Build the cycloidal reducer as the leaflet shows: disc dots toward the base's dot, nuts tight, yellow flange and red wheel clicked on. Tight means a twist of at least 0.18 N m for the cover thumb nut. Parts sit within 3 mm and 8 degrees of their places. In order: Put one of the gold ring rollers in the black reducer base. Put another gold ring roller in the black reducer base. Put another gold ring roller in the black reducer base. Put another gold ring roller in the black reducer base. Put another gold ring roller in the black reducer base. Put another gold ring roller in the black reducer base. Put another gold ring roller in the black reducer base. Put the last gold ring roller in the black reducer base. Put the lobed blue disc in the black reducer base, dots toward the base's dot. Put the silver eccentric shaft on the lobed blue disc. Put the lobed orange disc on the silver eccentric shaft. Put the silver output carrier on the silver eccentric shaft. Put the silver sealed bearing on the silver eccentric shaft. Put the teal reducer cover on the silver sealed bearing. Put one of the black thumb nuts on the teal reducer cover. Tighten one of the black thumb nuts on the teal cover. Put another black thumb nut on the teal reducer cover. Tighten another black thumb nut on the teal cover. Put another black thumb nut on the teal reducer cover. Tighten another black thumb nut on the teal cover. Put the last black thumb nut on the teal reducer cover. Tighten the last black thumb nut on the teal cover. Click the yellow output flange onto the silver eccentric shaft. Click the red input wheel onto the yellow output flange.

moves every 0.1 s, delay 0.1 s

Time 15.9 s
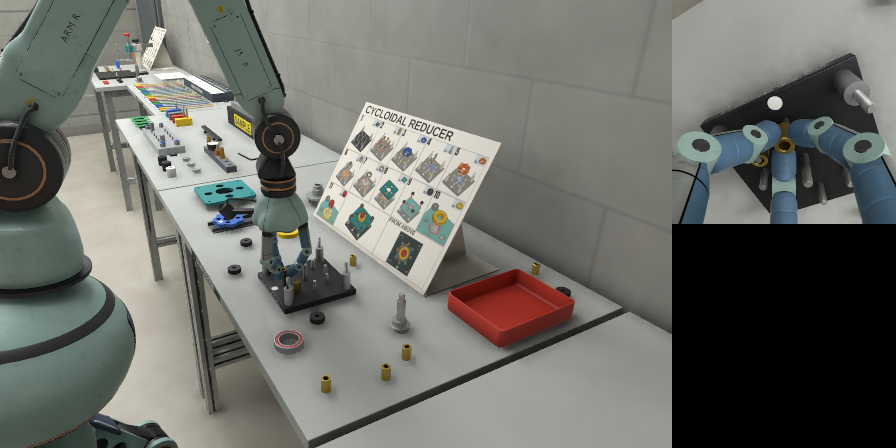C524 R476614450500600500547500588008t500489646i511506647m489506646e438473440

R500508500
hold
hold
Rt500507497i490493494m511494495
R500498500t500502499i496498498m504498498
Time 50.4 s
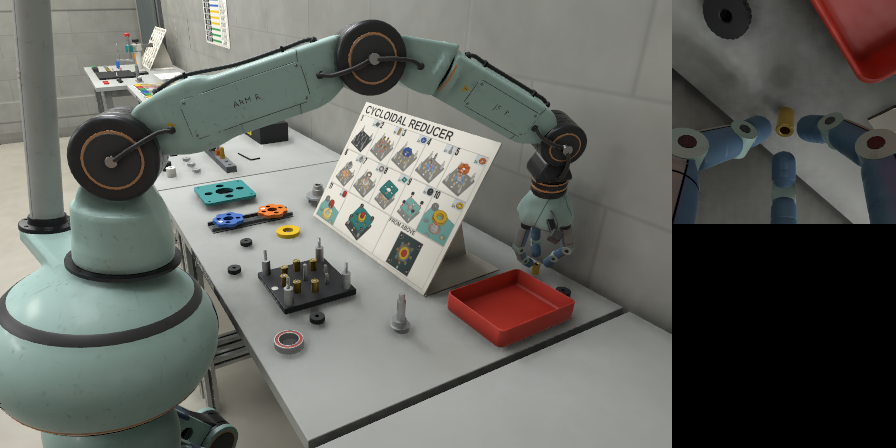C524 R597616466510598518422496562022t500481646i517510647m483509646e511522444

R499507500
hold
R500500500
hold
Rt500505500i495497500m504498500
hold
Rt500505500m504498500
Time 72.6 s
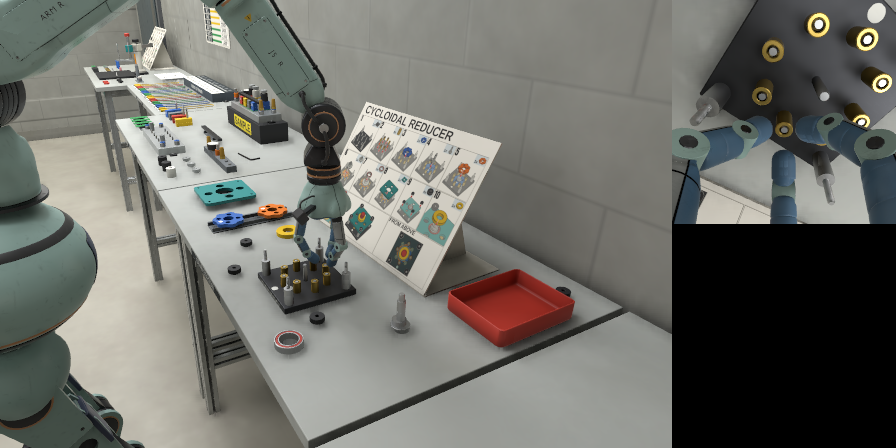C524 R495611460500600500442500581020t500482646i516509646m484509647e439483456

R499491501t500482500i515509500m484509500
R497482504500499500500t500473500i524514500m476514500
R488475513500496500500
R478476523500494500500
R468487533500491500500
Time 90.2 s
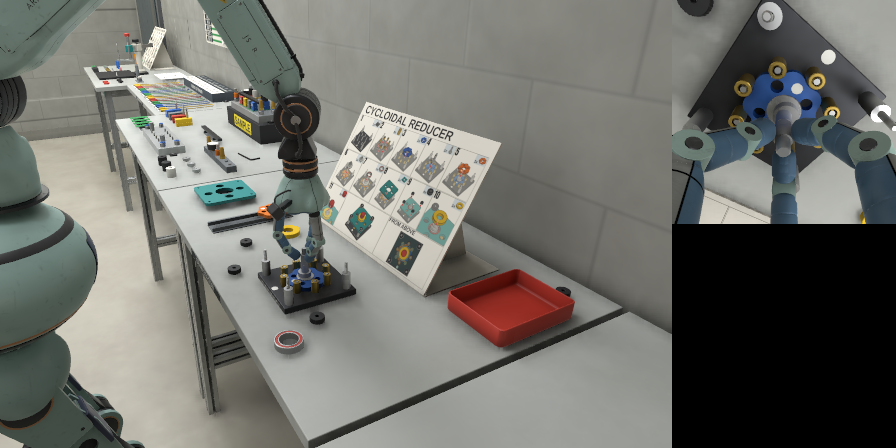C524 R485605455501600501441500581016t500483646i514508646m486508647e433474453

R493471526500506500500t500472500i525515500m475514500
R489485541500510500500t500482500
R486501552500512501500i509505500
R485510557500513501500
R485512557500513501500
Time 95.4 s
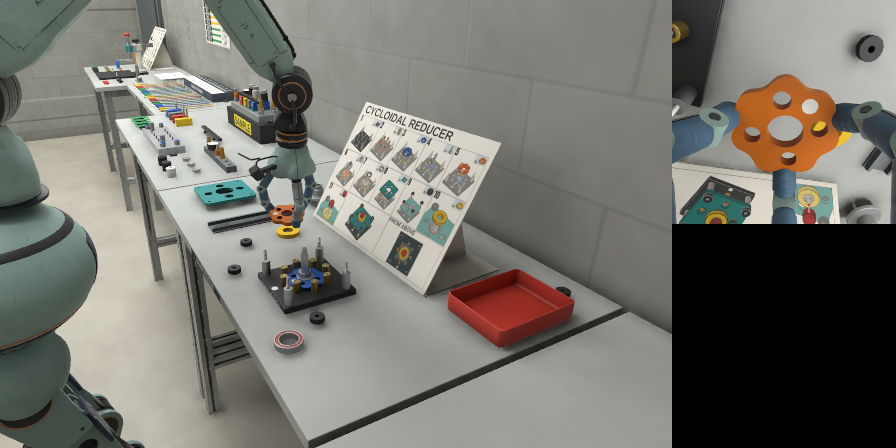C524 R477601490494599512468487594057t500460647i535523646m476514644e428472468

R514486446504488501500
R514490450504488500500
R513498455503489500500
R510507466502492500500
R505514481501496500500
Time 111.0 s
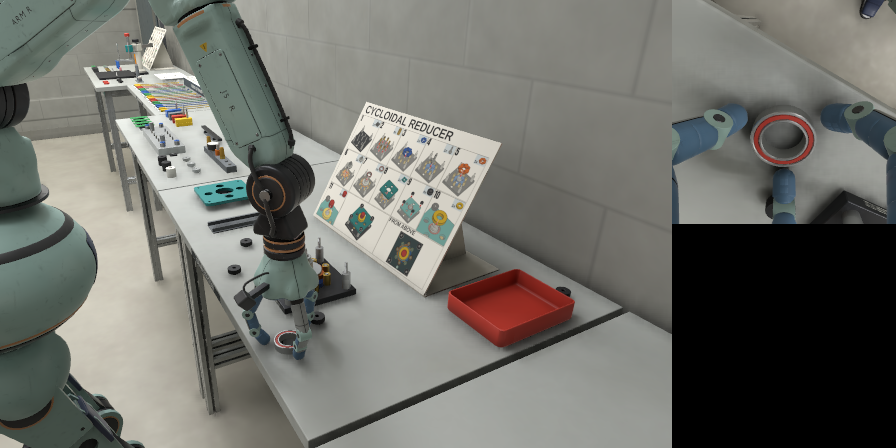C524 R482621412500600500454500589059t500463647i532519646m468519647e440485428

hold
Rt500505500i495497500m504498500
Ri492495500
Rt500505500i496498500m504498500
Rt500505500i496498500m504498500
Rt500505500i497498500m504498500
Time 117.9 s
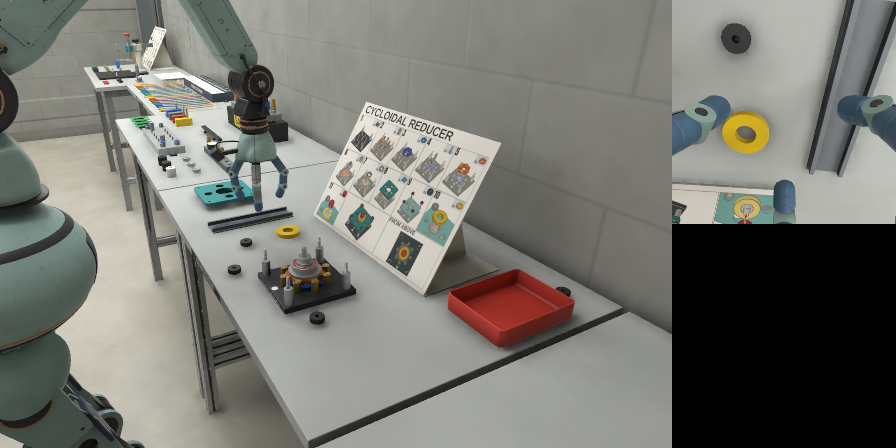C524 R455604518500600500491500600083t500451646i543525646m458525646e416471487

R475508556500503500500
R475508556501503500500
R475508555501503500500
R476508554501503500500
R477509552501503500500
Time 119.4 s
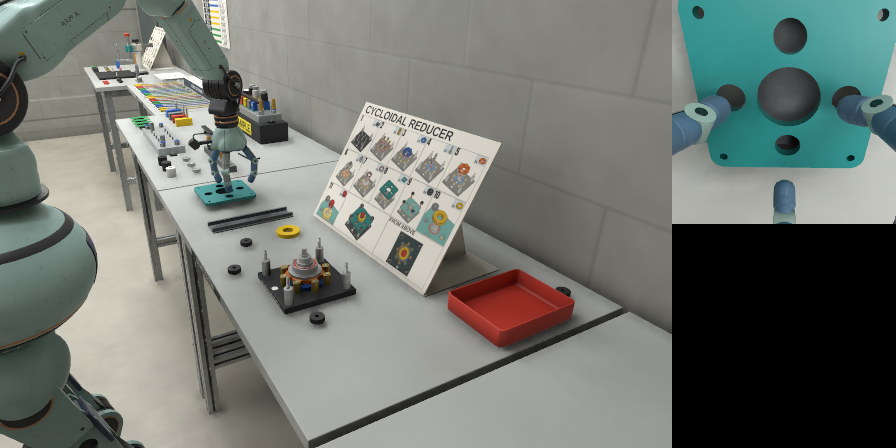C524 R430614570501600500502500600083t500451646i543525646m458525646e402489516

R501509502
R500510501
R500510500
R500508500
R500504500
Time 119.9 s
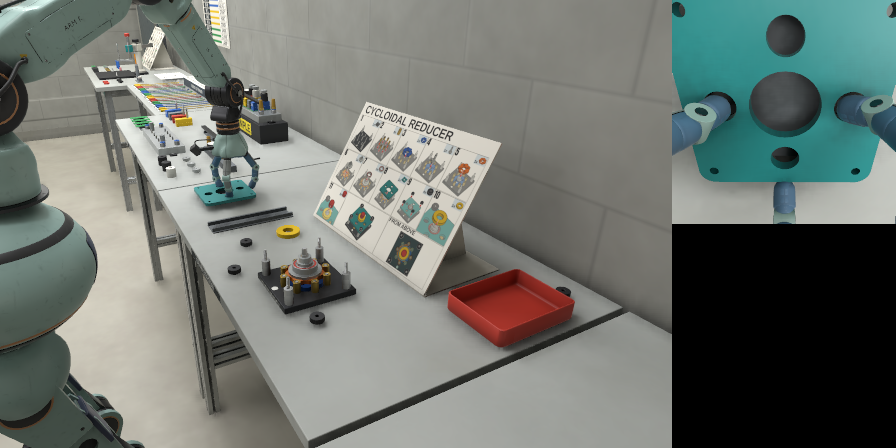C524 R430619571500600500503500600083t500451646i543525646m457525646e403493518

hold
hold
Rt500512500i490494500m510494500
hold
Rt500512500i494496500m499500500
Rt500503499i494497499m506496499
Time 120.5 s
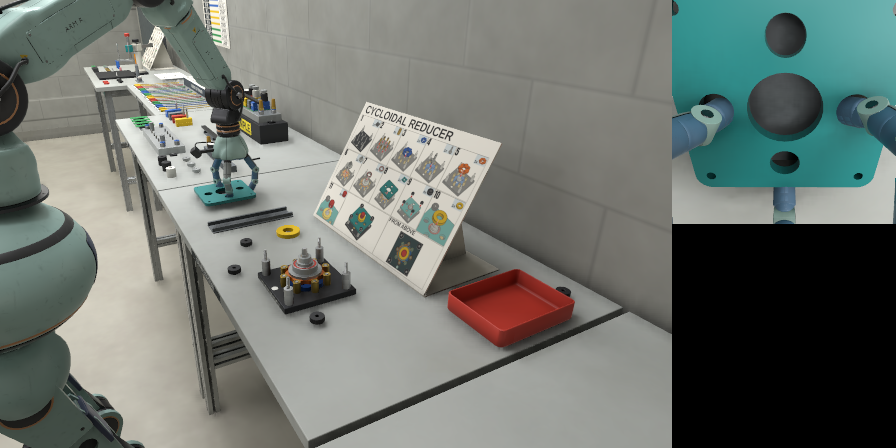C524 R430620571500600500503500600076t500455647i540523647m459524647e403494518

Rt500508498i487493497m514491497
Rt500512497i482488495m521487495
R501496498m520489496
R504489493i483490496
R509484482m518490496
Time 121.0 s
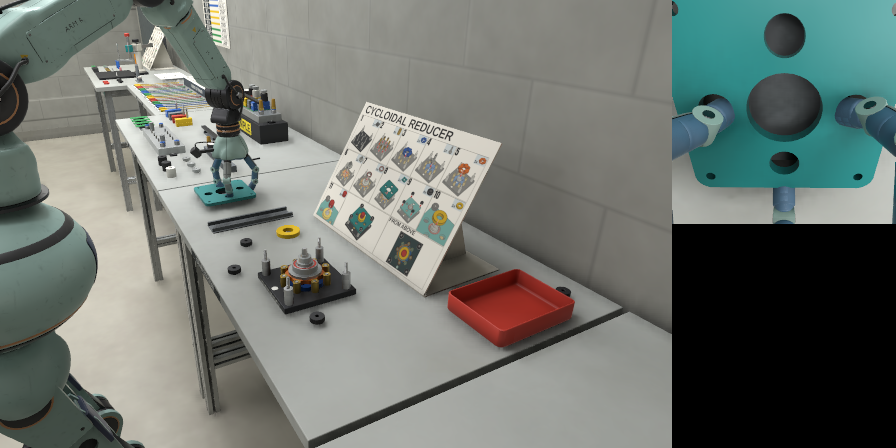C524 R431619570500600500503500600075t500455646i539522646m460523646e403493518

R516483468i482492496
R523485457
R526488451
R527490447
R527490447
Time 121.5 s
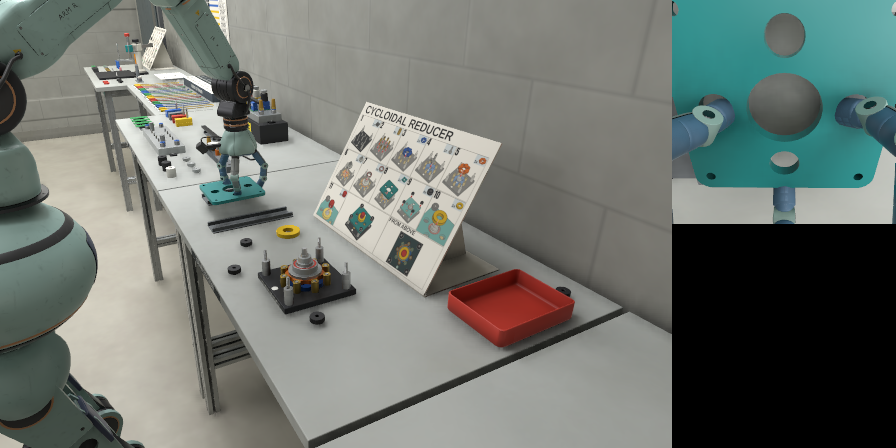C524 R441612552500600500503500600075t500456646i539522646m460523646e409482507

R527490447
R526491447499501500500
R526491447
R527490448
R527491447
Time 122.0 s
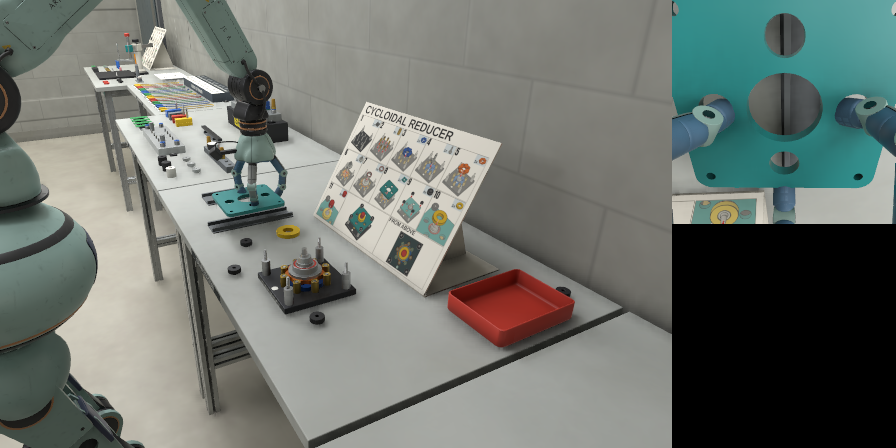C524 R456607523500600501503499600075t500456646i539522646m460523646e417474491

R527491447
R527491447
R528490446
R527490447
R527491448499501500500
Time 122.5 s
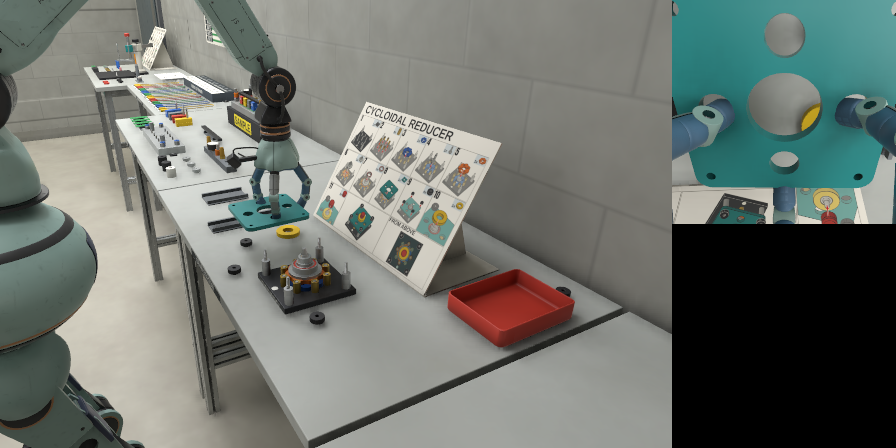C524 R472602494500600501503499600075t500456646i539522646m460523646e423470474

R527491448
R527491447
R525497450
R522508457
R516517470
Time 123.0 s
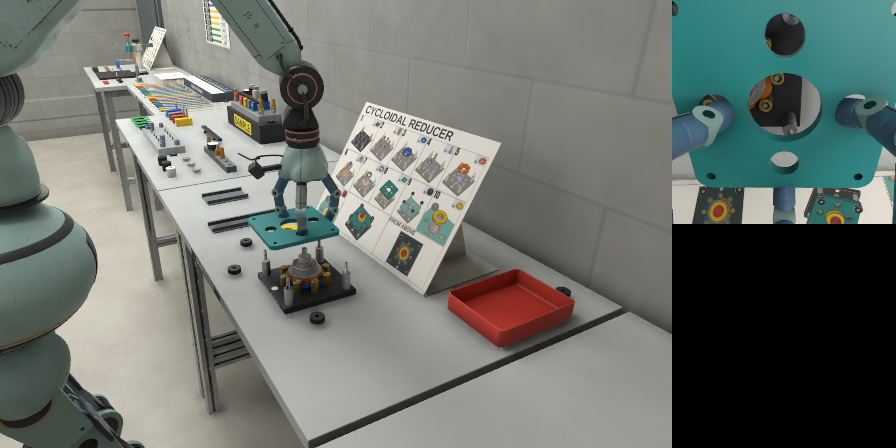C524 R486598466500600501504499600075t500456646i539522646m460523646e429471459

R507520485
R502515495
R501506500
hold
hold
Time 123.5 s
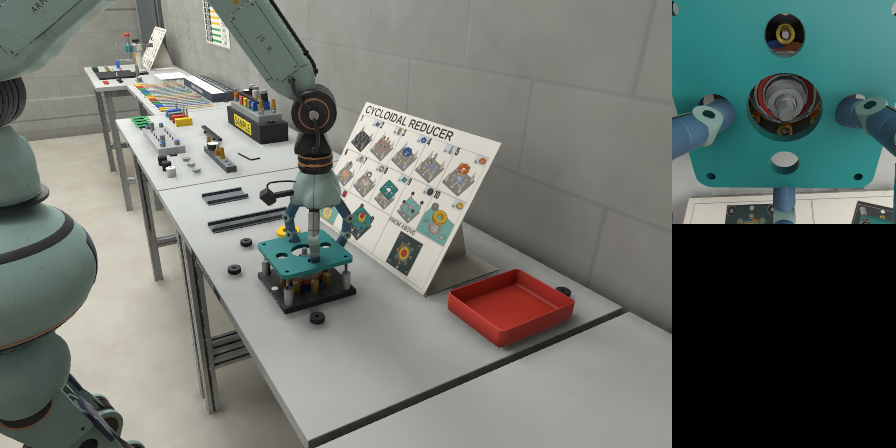C524 R491605458500600500504500600075t500456646i539522646m460523646e435477455

hold
R500501500499500500500
R500503501
R500505501
R500505500500501499500
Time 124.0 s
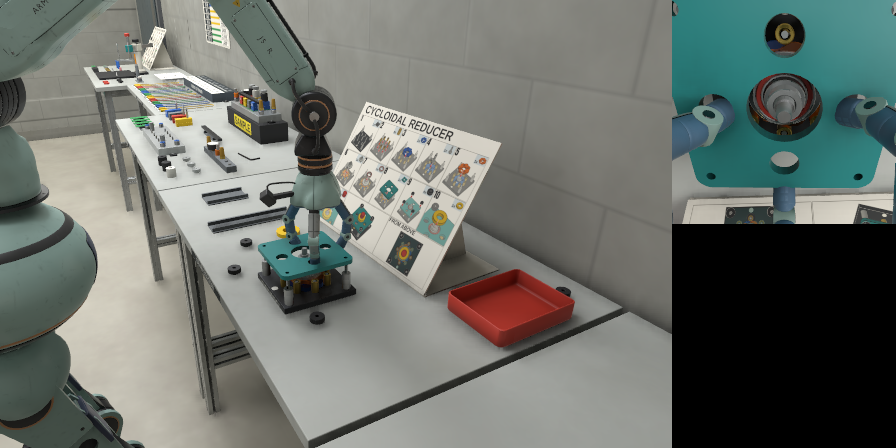C524 R491606458500600499504501600075t500456646i539522646m460523646e435478455

R499506499501501498500
R498506499502500497500i482493496
R499505500
R499503500
R500502499501500502500
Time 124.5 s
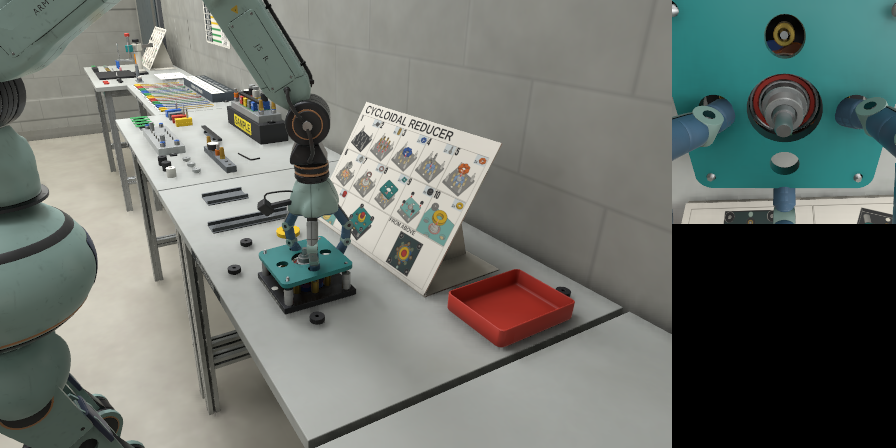C524 R491610458503600501505499600075t500456646i539523646m460524646e436478455

R501502499502500504500
R502502500500500505500
R503501501498500505500
R502501502496500503500
R501501502495500500500
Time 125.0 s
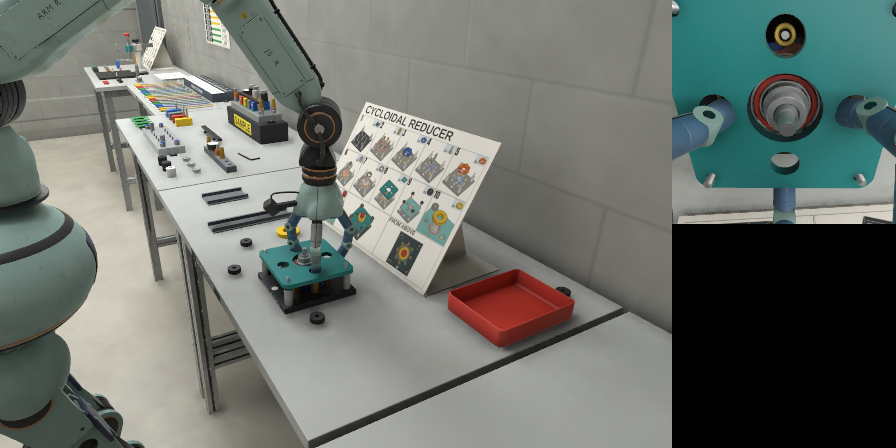C524 R492611458496600500504500600075t500456646i539523646m460524646e438481455

R500499502496500497500
R499499502498500495500
R498499501500500495500
R498499500502500496500
R499500500502500499500
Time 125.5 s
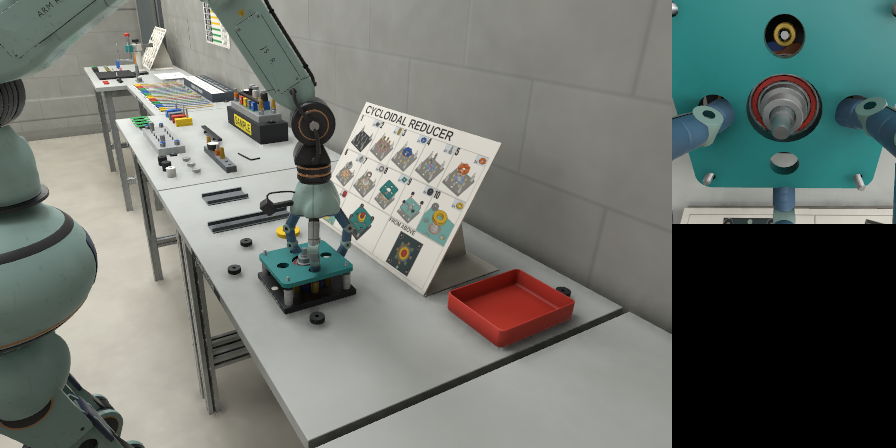C524 R491611458502600497504503600075t500456646i539523646m460523646e437480457

R500502500501500501500
R500503500501500502500
R500503499501500503500
R500502499
hold
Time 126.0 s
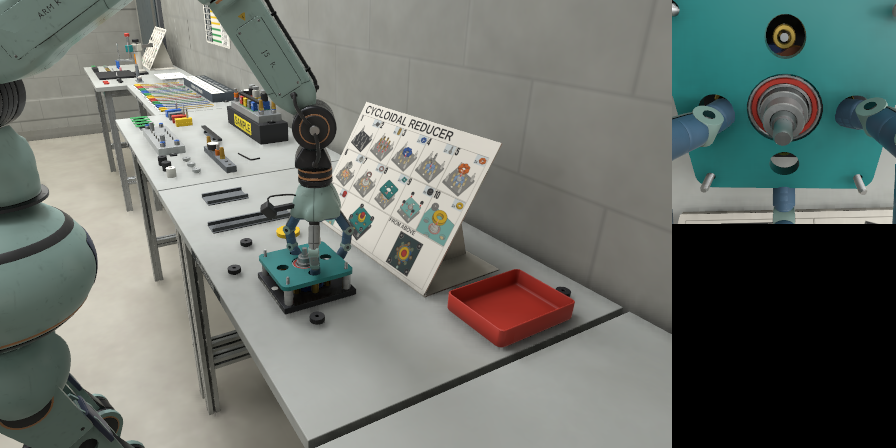C524 R491612458500600499504501600075t500456646i539523646m459523646e438481456

R500500500
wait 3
Rt500507499i491496499m510495499
Rt500499500i500500501m500500501
R500495500t500498500i502501500m498501500
R500491500t500496500i503502500m497502500
R500489500501500500500
R500489500t500497500
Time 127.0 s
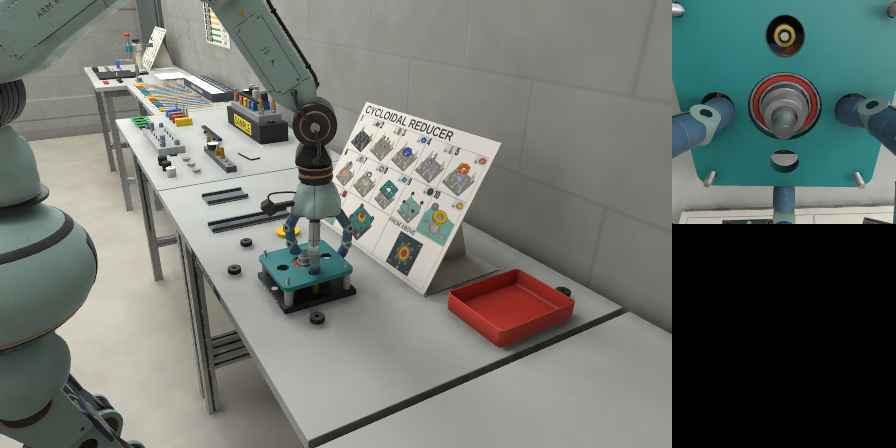C524 R491610458500600499504501600080t500453646i541524647m457525647e437480455

Rm501499500
Ri501500500m501499500
R500500500
hold
R500498500t500506500i495497500m505497500
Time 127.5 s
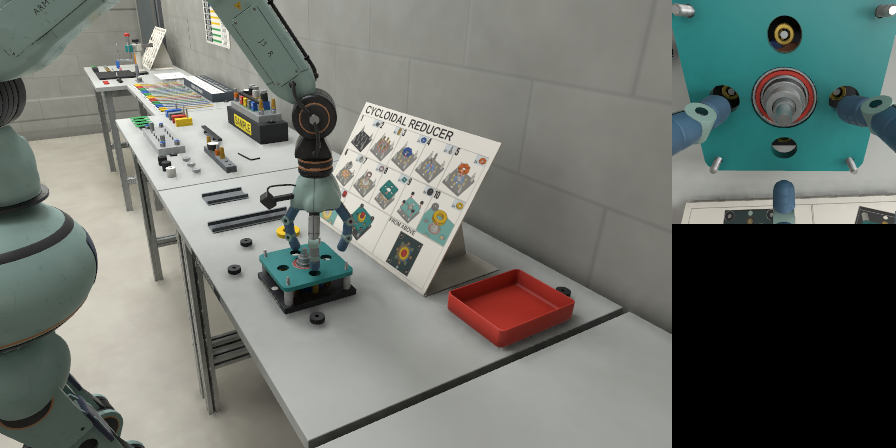C524 R491607458500600500504500600083t500451646i542525647m457525647e436478455

R500491500t500512500i490494500m510494500
R499482502500499500500t500512500i490494500m510494500
R490475510500495500500t500512500i490494500m510494500
R480475520500490500500t500512500i490494500m511494500
R470490530500485500500t500511500i490494500m511494500
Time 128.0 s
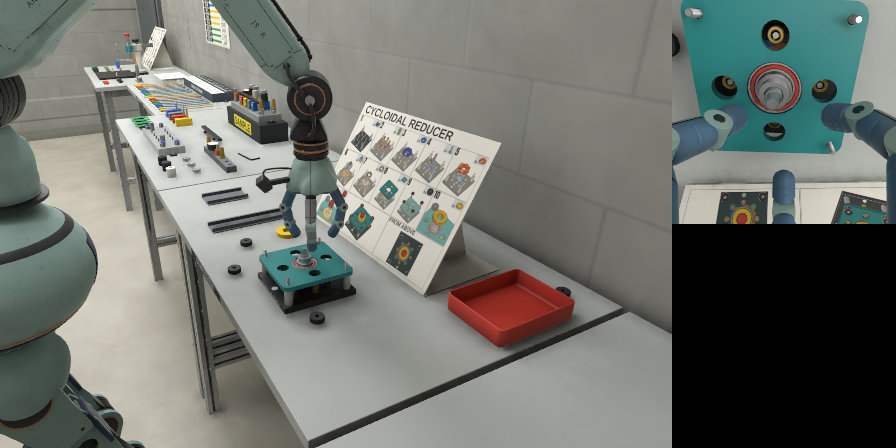C524 R488599461500600500499500600056t500465646i531518647m468518647e432473456

R464509536500481500500t500503499i495497499m505497499
R461518539500479501500t500503500i496498500m504498500
R461520540500479501500t500504499i495497498m505497498
R460520540500480500500t500510498i489494496m511494496
R461520538501480500500t500501500i497498499m503498499
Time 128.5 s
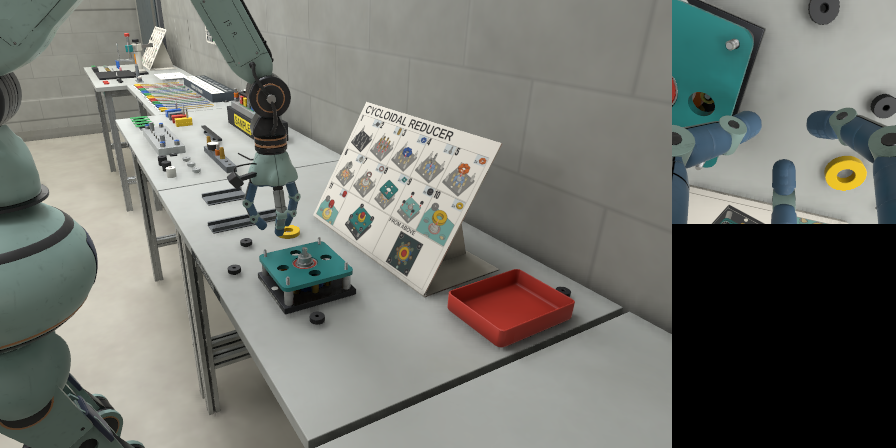C524 R468605480500600499463501593035t500475646i522513646m478513646e424468467

R464519535501481501500t500498501i503501501m498501501
R469517530500484501500i505503503m495503503
R478515522500489500500
R486513514501493500500
R494507506
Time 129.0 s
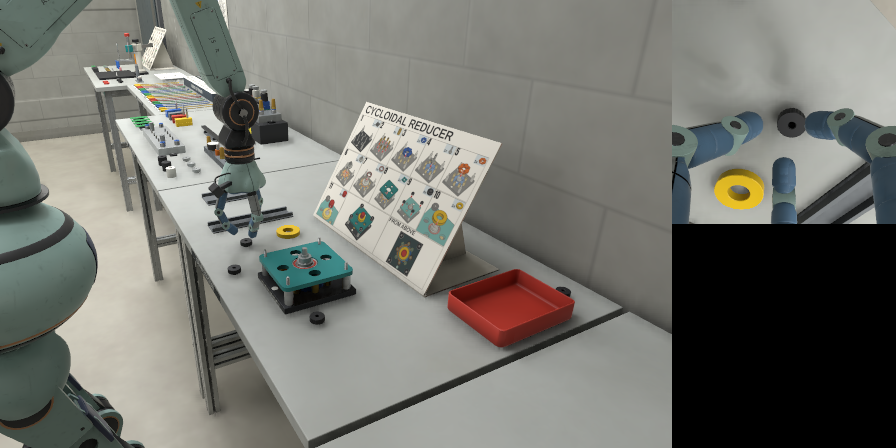C524 R452614495500600499439501579035t500475646i522513647m478513647e421471480

hold
R500500500
hold
R500501500
R501506500
R502512500
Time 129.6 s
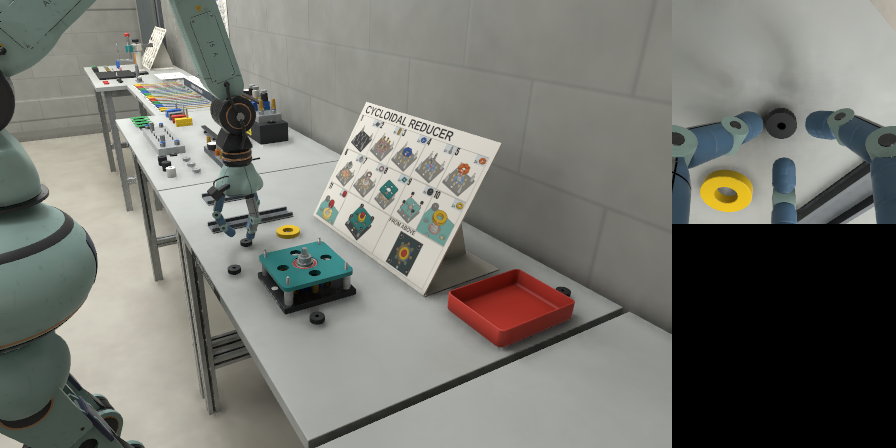C524 R450616497500600500437500578035t500475646i522513647m478513647e422473481

R502514501
R501513500
R500508500
hold
hold
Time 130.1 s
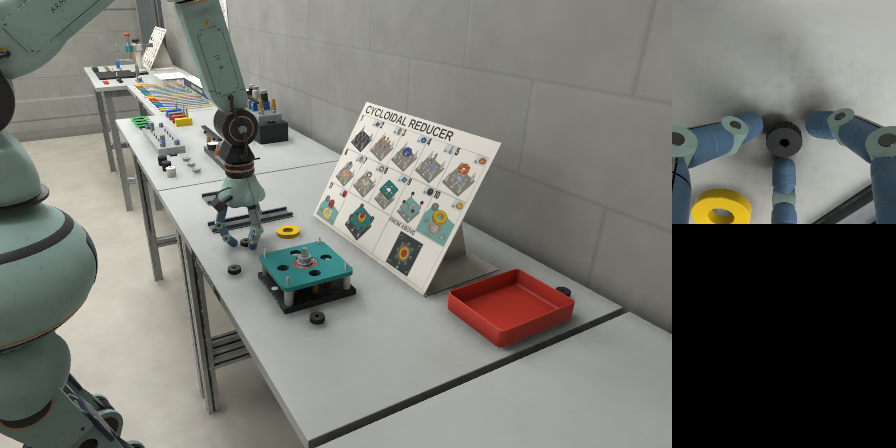C524 R451622497500600500437500578035t500475646i522513647m478513647e425477483

Rt500505500i495497500m505497500
hold
Ri495497500m505497500
Rt500505500i496497499m504498499
Rt500504498i494497497m506497497
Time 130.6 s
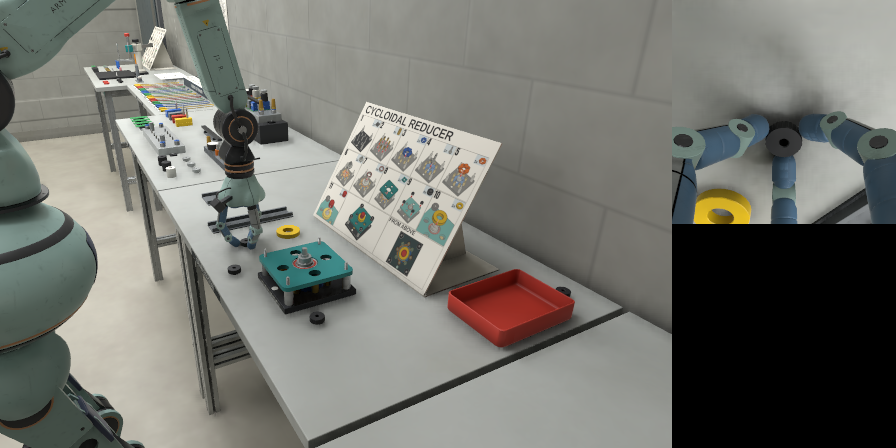C524 R451622497500600500437500578025t500479646i518510647m483510647e425477483

Rt500510496i487493493m513492493
R500499500t500514493i481489489m519489489
R503492498500498500500t500515493i481489489m519489489
R508484495500495500500
R519480489500490500500
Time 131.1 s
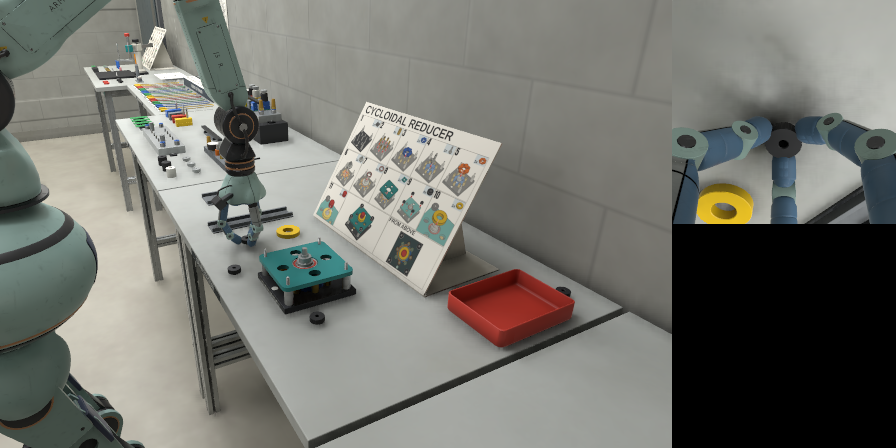C524 R452619496500600500435500576020t500482646i515509645m485509646e425476483

R530478482500485500500
R540477476499481500500
R544479474499478500500
R545480473500477500500
R546480473500477500500
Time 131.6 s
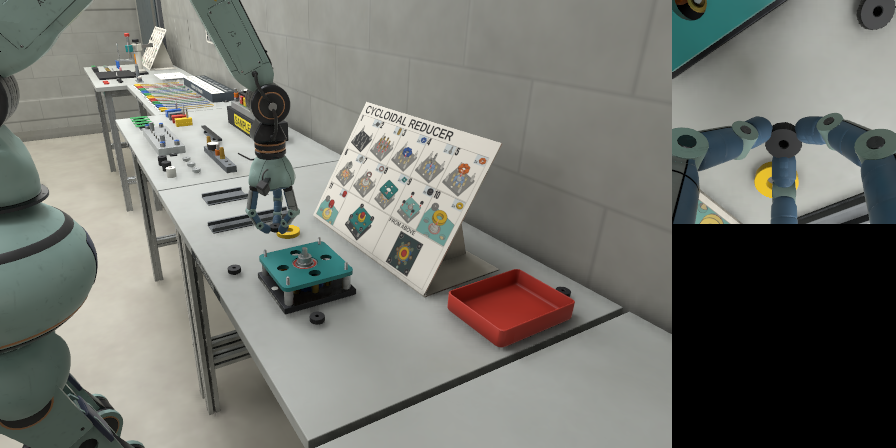C524 R471607485500600500414500551020t500482646i515509645m485509646e426472472

R542483475499478500500
R536487478499481500500
R527496484500486500500
R516504491500492500500
R507505496499496499500
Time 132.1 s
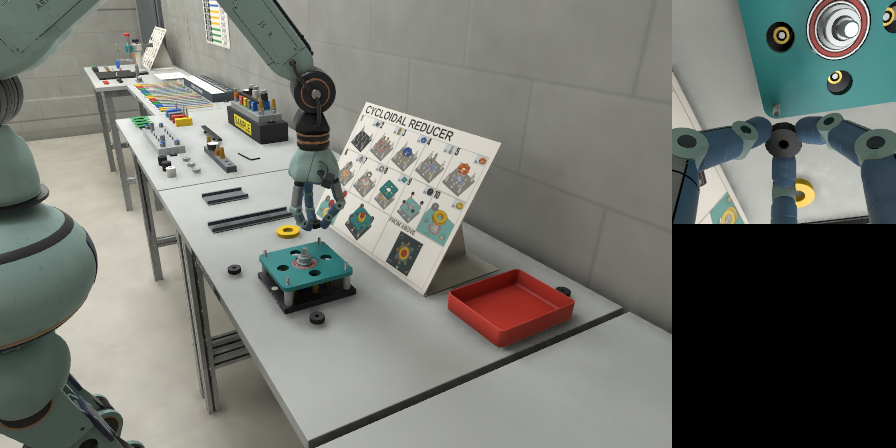C524 R490601474499600500402499519020t500482646i515509645m485509646e432475463

hold
hold
R500500500
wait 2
R500505500501500499500
R500511499
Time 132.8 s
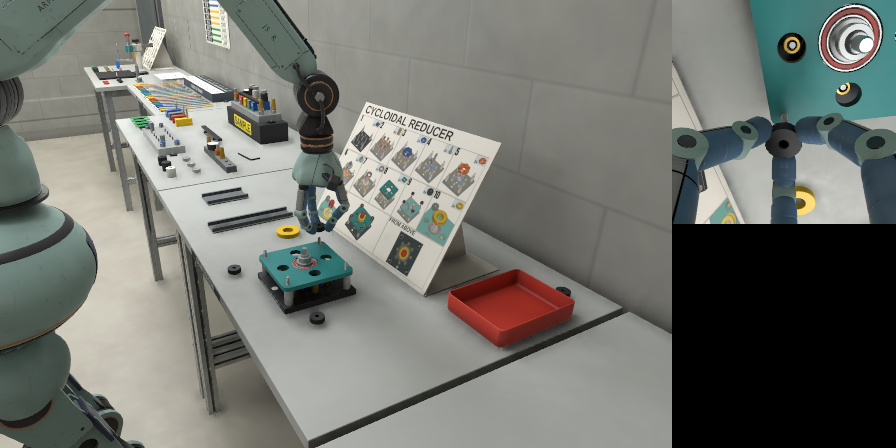C524 R491602474500600499401500517020t500482646i515509645m485509646e433476463

R500511499500500499500
R500509500
R499508501
R500508500501501500500
R500505500501506500500
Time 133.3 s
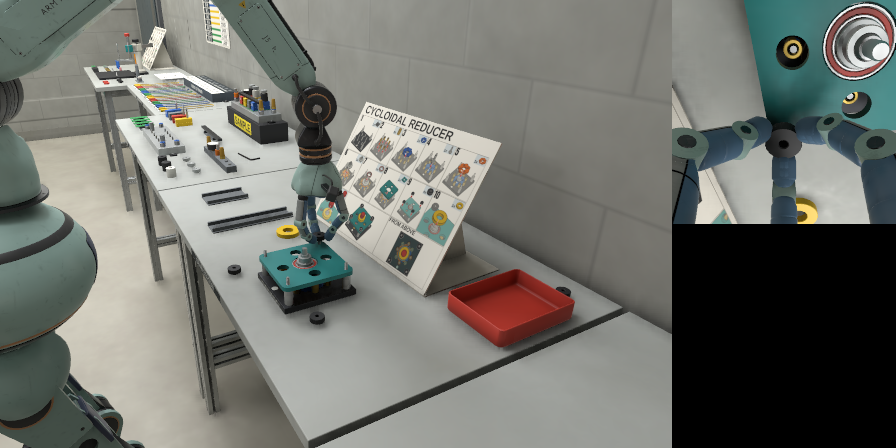C524 R491607474501600500401501517020t500482646i515509645m485509646e435479464

R500502500500512500500
R500502500500521500500
R500501500501531500500
R500501500501542500500m517488490
R500502500501550500500
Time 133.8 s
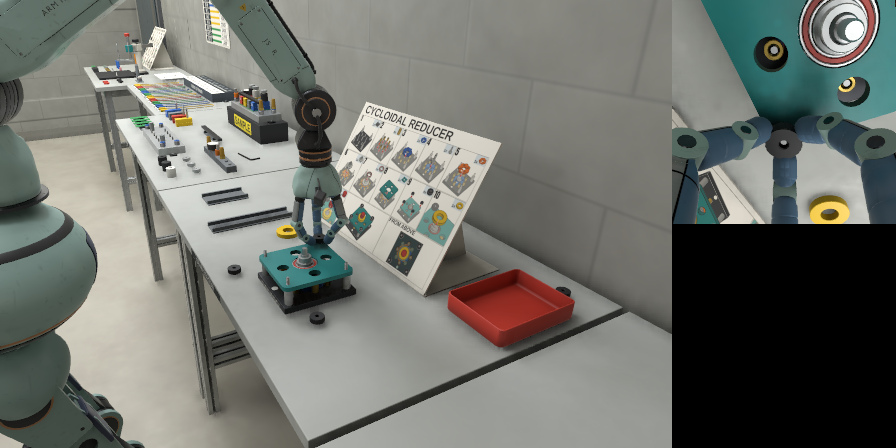C524 R491608474502600501412501547019t500482646i516508645m486509645e435479463

R500502500501554500500
R500502500501556500500
R500502500501556501500
R500502500502555501500
R500502500502555500500
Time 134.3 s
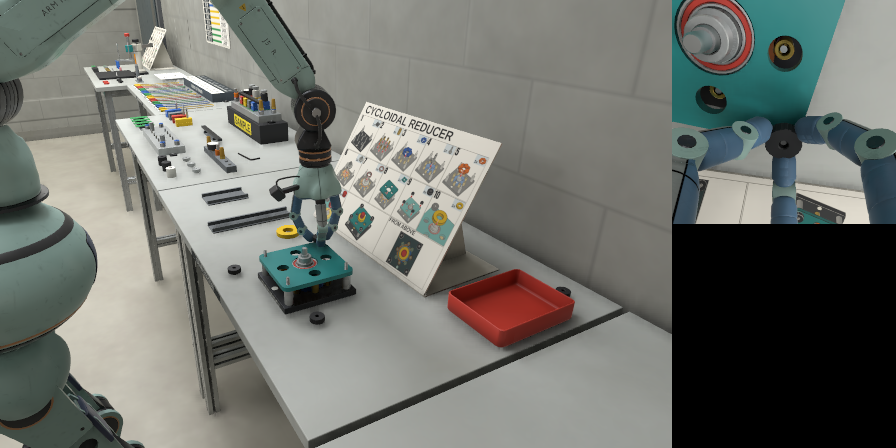C524 R491608474502600500491500600019t500482646i515508645m485509646e435479464

R499502500501555500500
R499502500501555500500
R500502500501555501500
R500502500502555501500
R499502500502556500500
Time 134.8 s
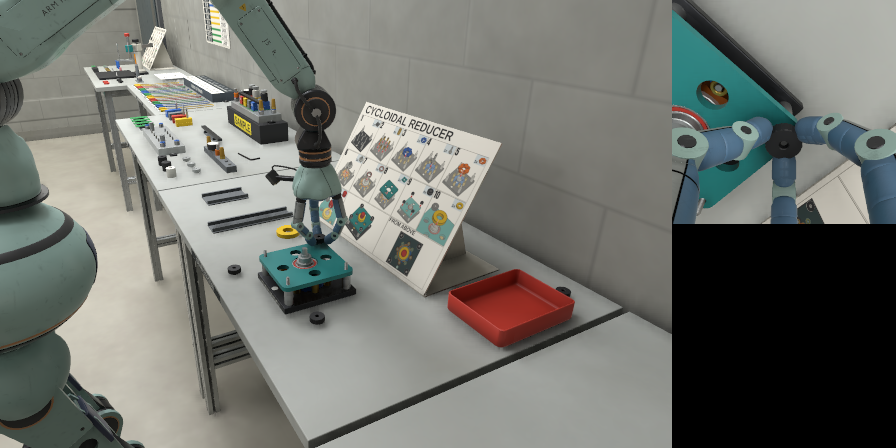C524 R492608474502600500581498559019t500482645i515509645m485509646e435480463

R499502501501555500500
R500502501501556500500
R500502500501555500500
R500502500501556500500i482491490
R500502501502556500500
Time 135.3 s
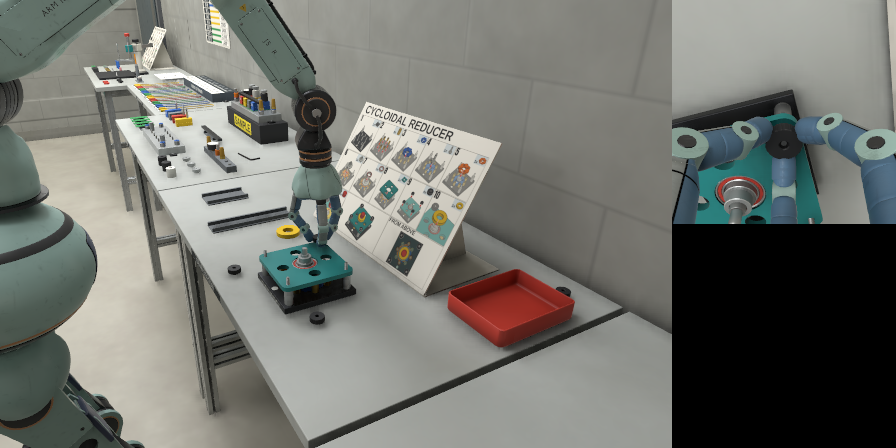C524 R491608474502600500592498461019t500482645i515509645m485509646e435480463

R500502501502555500500
R500502500501555500500
R500502501501556500500
R500502501501555500500
R500502500501555500500
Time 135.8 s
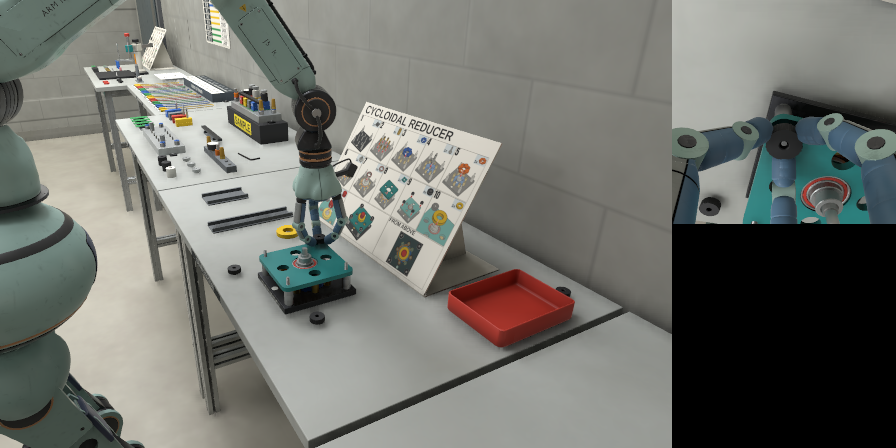C524 R491608474502600501512500401019t500483645i515509646m485509646e435480463

R500502500501555500500
R500502500501555500500
R500502500501555500500
R500502501501551500500
R500502501501532500500
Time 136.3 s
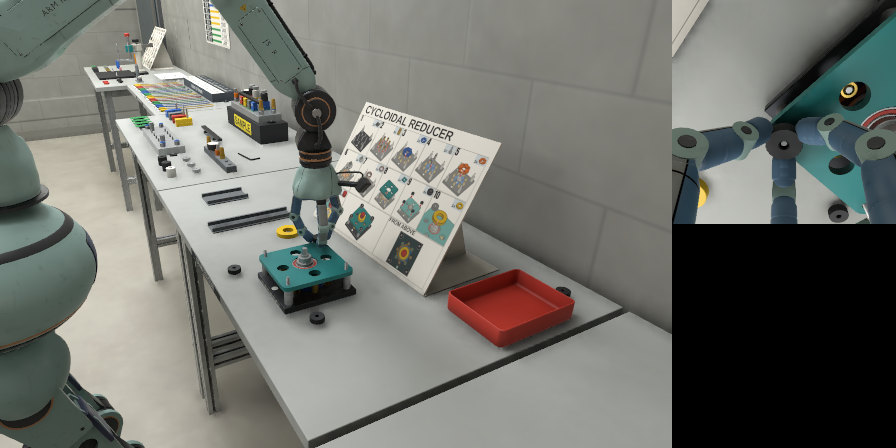C524 R491608474502600500421502439019t500482645i515509645m485509646e435480463

R500502500501512500500
hold
hold
R500502500499498500500t500511494i487492493m514491492
R500502501499495500500t500504498i495497498m505497498
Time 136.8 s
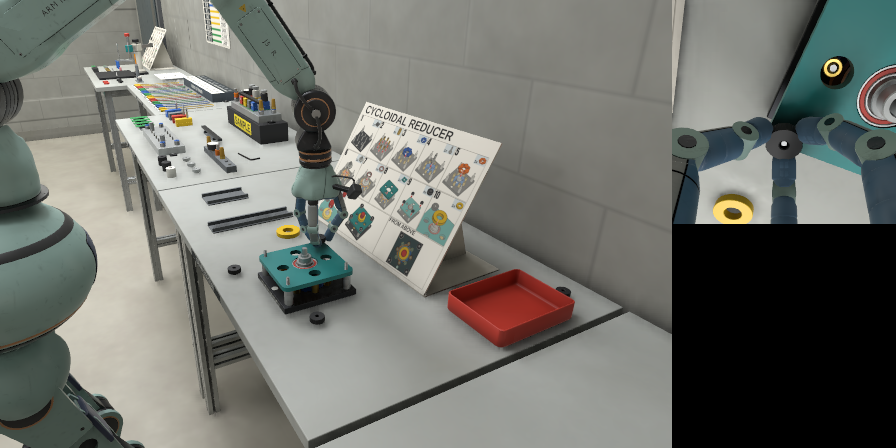C524 R491608474502600501407502464019t500482645i515509645m485509646e435480463

R500502501500488500500t500499500i501500500m499501500
R500502500500479500500t500497500i502501500m497502500
R500502500499463500500t500495500i504502500m496502500
R500501500499449500500
R500500500499444500500t500498500m498502500
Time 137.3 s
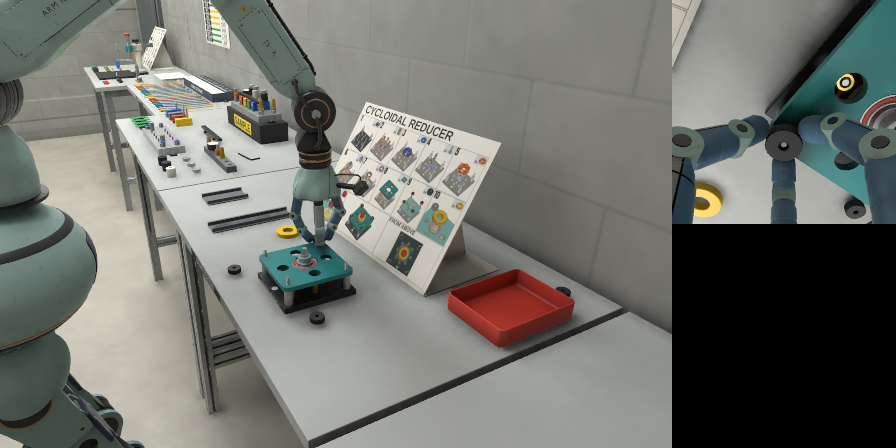C524 R491609474502600501425502434026t500479645i518511646m482510646e435480463

R500500500499443500500
R500500500499443500500m499502500
R500500500499442500500m499501500
R500500500499442500500
R500500500499441500500
